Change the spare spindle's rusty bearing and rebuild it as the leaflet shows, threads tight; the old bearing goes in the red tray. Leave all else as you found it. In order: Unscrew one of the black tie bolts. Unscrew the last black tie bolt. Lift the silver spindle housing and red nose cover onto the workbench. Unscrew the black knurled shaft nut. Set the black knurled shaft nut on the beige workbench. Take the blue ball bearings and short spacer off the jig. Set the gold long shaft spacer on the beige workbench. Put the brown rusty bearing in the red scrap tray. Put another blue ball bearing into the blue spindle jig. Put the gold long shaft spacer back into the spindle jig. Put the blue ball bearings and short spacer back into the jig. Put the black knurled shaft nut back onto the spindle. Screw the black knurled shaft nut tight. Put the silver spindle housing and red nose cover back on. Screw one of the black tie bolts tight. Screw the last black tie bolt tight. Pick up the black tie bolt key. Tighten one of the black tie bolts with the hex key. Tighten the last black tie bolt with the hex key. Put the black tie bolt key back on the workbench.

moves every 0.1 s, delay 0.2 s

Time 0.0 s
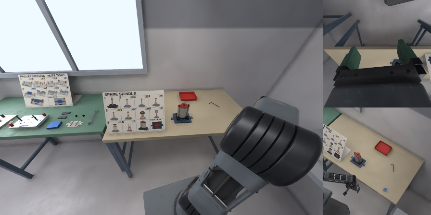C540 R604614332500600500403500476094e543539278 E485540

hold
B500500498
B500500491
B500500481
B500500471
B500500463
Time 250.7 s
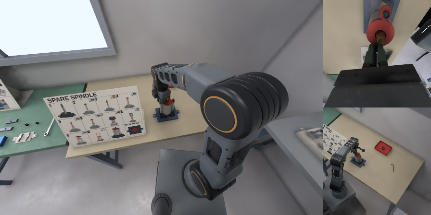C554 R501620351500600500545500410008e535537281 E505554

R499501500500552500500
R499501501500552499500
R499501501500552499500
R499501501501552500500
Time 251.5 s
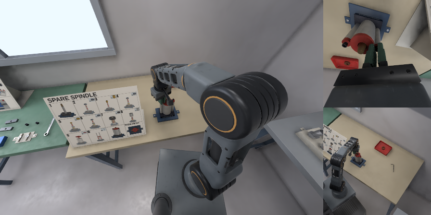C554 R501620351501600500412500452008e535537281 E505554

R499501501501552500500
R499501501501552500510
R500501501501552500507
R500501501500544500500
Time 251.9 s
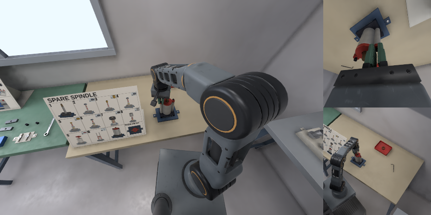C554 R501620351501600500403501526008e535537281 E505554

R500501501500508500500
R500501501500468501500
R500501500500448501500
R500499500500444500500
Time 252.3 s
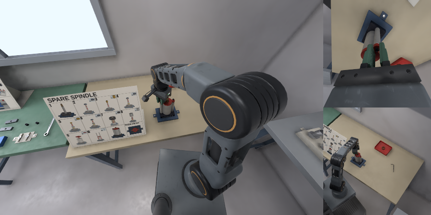C554 R501620351501600500416501554015e535537281 E505554

R500499500500444500500
R500500500500443500500
R500500500500443500500
R500500500500444500500
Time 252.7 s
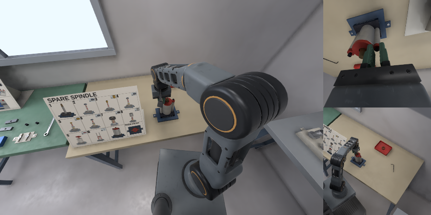C554 R501620351500600500403500476015e535537281 E505554

R500500500500444500500
R500500500499444500500
R500500500499444500500
R500500500500443500500
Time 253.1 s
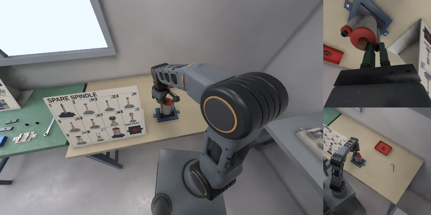C554 R501620351500600500453500412015e535537281 E505554

R500500500500443500500
R500500500500443500500
R500500500500443500500
R500500500499444500500
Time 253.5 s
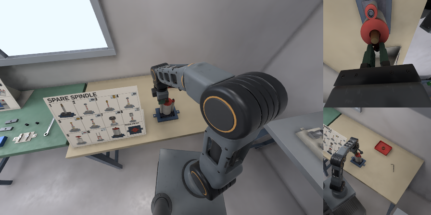C554 R501620351501600500535500406015e535537281 E505554

R500500500499444500500
R500500500500443501485
R501500500500443501500
R501499500500448500500
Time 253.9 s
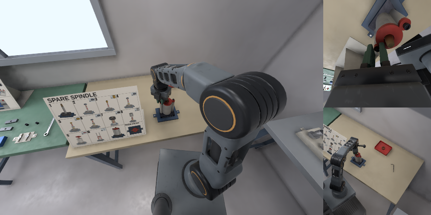C554 R501620351501600500593499463015e535537281 E505554

R499500501500467500500
hold
hold
hold
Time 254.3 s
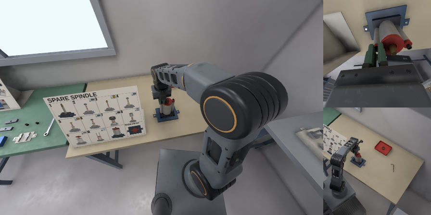C554 R501620351500600500597500523009e535537281 E505554

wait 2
R500500500500523500500
R500500500500547500500
R500500500500556500500
R500500500501557500500
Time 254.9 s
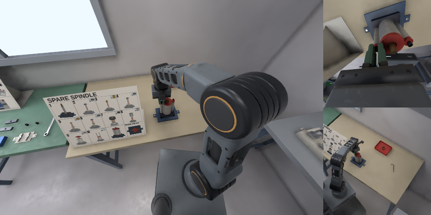C554 R501620351500600500600500501009e535537281 E505554

R500500500501556500500
R499500500500557500500
R499500500500556500500
R499500500500556500500
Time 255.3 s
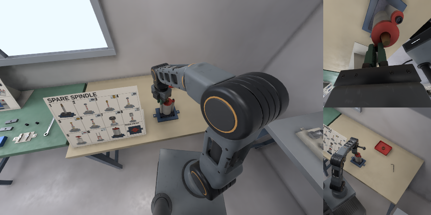C554 R501620351500600500567500426009e535537281 E505554

R499500501500556500500
R500500501500556500500
R500500501500556500500
R499500501500556500500
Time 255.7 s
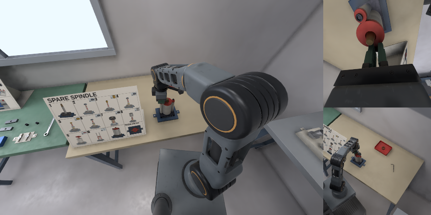C554 R501620351500600500490500400009e535537281 E505554

R499500501501556500500
R499500501501557500500
R499500501500557500500
R500500500500481500500
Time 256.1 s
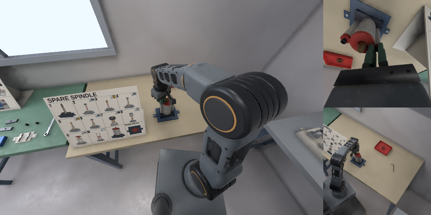C554 R501621351500600500426500432009e535537281 E505554

hold
hold
R501500499
hold
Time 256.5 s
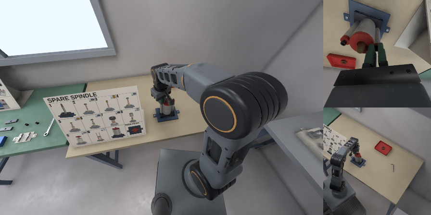C554 R501620351500600500423500436009e535537281 E505554

R501500499499500500510
R501500499499500500507
hold
hold
hold
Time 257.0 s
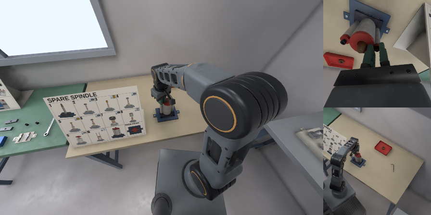C554 R501621351500600500424500435017e535537281 E505554

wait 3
R500494500500493500500
R500488500500485500500
R501485500500473500500
R503485501500462500500
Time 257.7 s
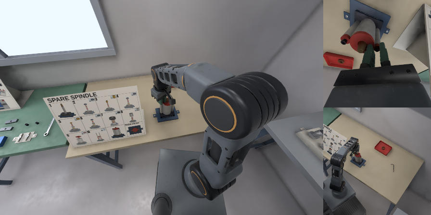C554 R501620351500600500426500432016e535537281 E505554

R509489502500455500500
R516493503500453500500
R522497504499449500500
R525499505499446500500
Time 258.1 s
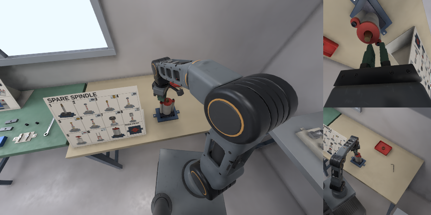C554 R503614351500600500470500405016e537536279 E505554

R525501505500447501500
R524501504500447501500
R518504503500448500500
R512508502500448500500
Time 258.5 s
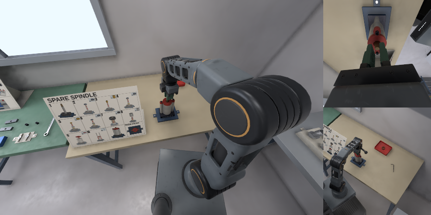C554 R513613353500600499545500411016e539535278 E505554

R506511501500451500500
R502512501500456500500
R500511500500465500500
R500508500500474500484
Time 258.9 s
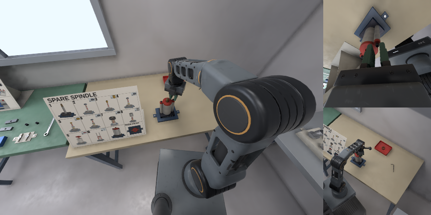C554 R519616354500600499594500466016e540535279 E505554

R500504500500485500500
hold
hold
hold
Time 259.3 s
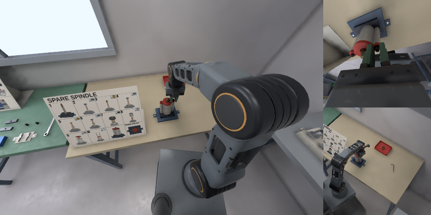C554 R519620354500600499600500505016e540536280 E505554

hold
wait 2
R500500500501523500500
R500500500501547500500
R500500500500556500500
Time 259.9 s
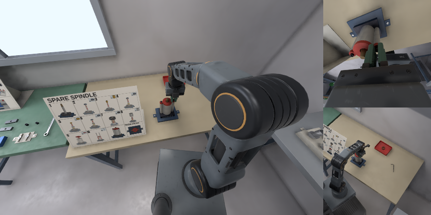C554 R519620354501600499600500506009e540536280 E505554

R500500500500555500500
R499500500500556500500
R499500500500556499500
R499500500500557499500
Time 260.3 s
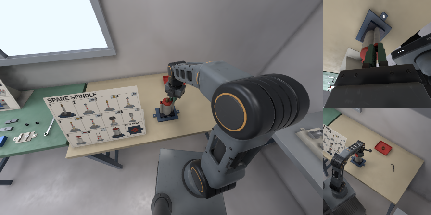C554 R519620354500600500577500436009e540536280 E505554

R499500500500556500500
R499500500500556500500
R499500500500556500500
R499500500501555500500
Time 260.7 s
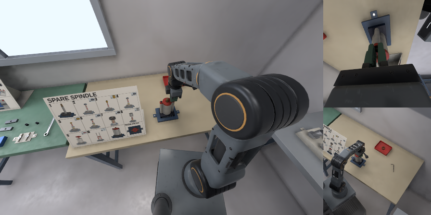C554 R519620354500600499504499400009e540536280 E505554

R499500500501556500500
R499500500500556500500
R500500500500556500500
R500500500500556499500
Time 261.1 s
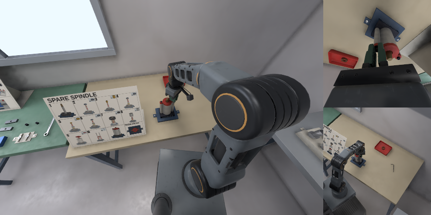C554 R519620354500600500429500430009e540536280 E505554

R500500500500557499500
R499500500500557500500
R499500500500557500500
R500500500500556500500
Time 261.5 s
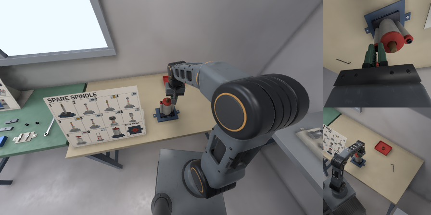C554 R519620354501600499400501505009e540536280 E505554

R500500500501555500500
R500500500500556499500
R500500500500556499500
R500500500500557500500
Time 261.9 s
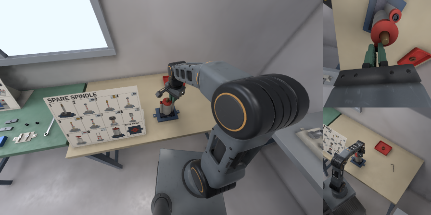C554 R519620354500600499430500571009e540536280 E505554

R500500500501556500500
R500500500501556499500
R500500500500556499510
R500500500500556500506
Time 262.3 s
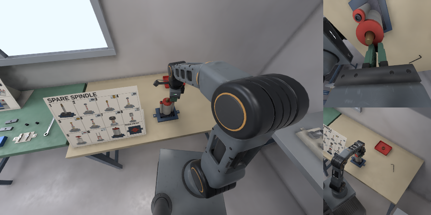C554 R519620354500600499516501599009e540536280 E505554

R500500500500549500500
R500500500500511500500
R500500500500468500500
R500500500500447500500
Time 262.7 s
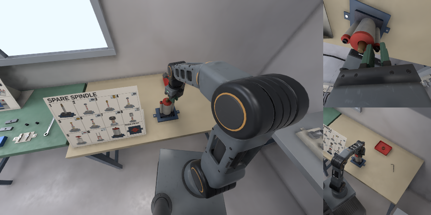C554 R519620354500600499581500558019e540536280 E505554

R500500500500444500500
R500500500500444501500
R500500500500444501500
R500500500500444500500
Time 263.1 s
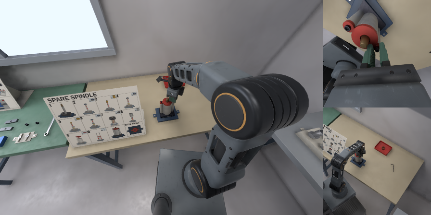C554 R519620354501600499532500595015e540536280 E505554

R500500500500444500500
R500500500499444500500
R500500500499444500500
R500500500500444501500
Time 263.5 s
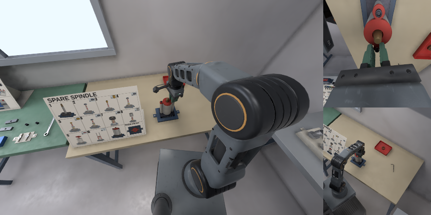C554 R519620354500600500451500587015e540536280 E505554

R500499500500443501500
R500499500500443500500
R500500500500444500500
R500500500499445500500
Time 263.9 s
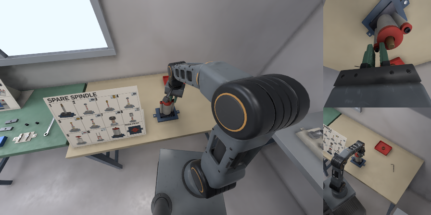C554 R519620354500600500403500522015e540536280 E505554

R500500500499445500500
R500500500500443501500
R500500500500444501500
R501500500500444500500
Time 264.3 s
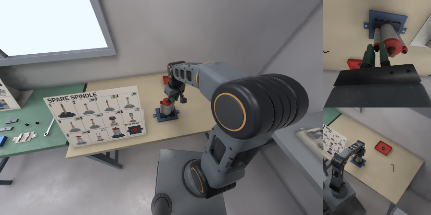C554 R519620354501600499418500443015e540536280 E505554

R500500500500444500500
R500500500500444500500
R500500500500444500500
R500500500500444500500
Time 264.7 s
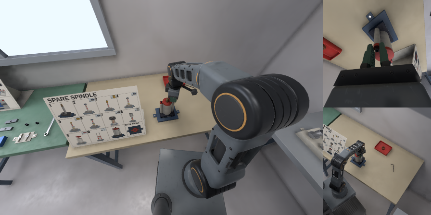C554 R519620354500600500477500403015e540536280 E505554

R500500500499444501500
R500500500499443501500
R500500500500444500485
R500499500500444500500
